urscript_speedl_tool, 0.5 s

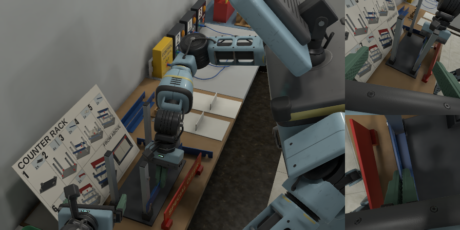R -43 904 796, -12 95 -29, -93 0 37, 3. L -182 722 588, 7 40 91, 100 1 -8, 110. Base. Camera 986, 0 62 78, 100 1 0

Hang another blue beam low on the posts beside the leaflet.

speedl(in_tool([0.000, 0.000, 0.000, 0.00, 0.00, 0.00]), a=5) # right
rq_move(198) # right
speedl(in_tool([0.000, 0.000, 0.000, 0.00, 0.00, 0.00]), a=5) # left
rq_move(0) # left
set_base([0.000, 0.000, 0.000])
